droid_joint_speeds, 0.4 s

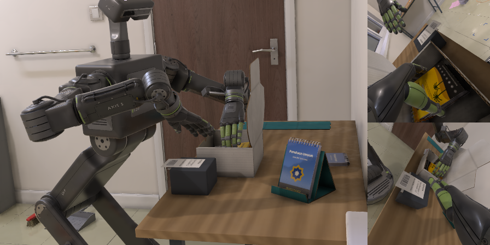R joints 84 71 -71 106 120 -78 -59, 410 -262 143, 10 0 -99, -4 100 0, 30, tips 57 103 74, 27 143 97, 4 154 102, -18 145 97, -40 123 85. L joints 55 38 -52 123 73 -79 -10, 391 58 68, 11 3 -99, -20 98 1, 96, tips 22 6 125, 21 -111 122, 3 -112 122, -13 -112 119, -28 -113 96. Torso joints 323. Base. Camera 1120 -1389 539, -52 82 -23, 85 51 -7

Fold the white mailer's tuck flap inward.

[0.00, 0.00, 0.00, 0.00, 0.00, 0.00, 0.00, 0.69, 0.000, 0.000, 0.003, 0.000, 0.000, 0.000, 0.000, 0.000, 0.000, 0.000, 0.000, 0.000, 0.000, 0.000, 0.000, 0.35, -0.02, 0.24, 0.10, 0.26, -0.23, 0.31, 0.00, -0.010, 0.014, -0.005, 0.000, 0.008, 0.006, 0.002, 0.005, 0.003, 0.002, 0.002, 0.002, 0.000, 0.012, 0.010, 0.000, 0.000, 0.000, 0.000]
